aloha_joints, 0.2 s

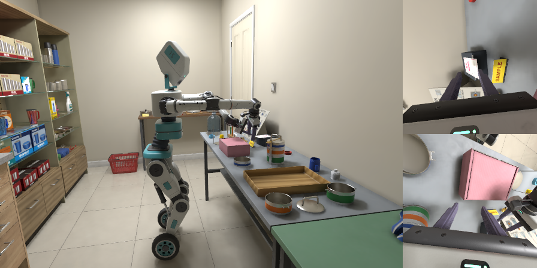R joints 93 27 -98 50 -60 77 12, 623 -160 153, 2 42 -91, -13 90 42, 71. L joints 95 1 -129 70 -140 66 27, 719 88 121, 84 27 -47, -45 -14 -88, 50. Torso joints 344. Base. Camera 179 -1843 558, 5 97 -22, 100 -6 -3
[1.660, 0.014, -2.252, 1.214, -2.447, 1.145, 0.466, 0.39, 1.630, 0.475, -1.717, 0.874, -1.047, 1.341, 0.206, 0.55, 0.344, 0.000, 0.000, 0.000]

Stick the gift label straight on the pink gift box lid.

[1.604, -0.004, -2.264, 1.106, -2.464, 1.083, 0.447, 0.39, 1.630, 0.476, -1.717, 0.876, -1.047, 1.341, 0.206, 0.55, 0.344, 0.000, 0.000, 0.000]
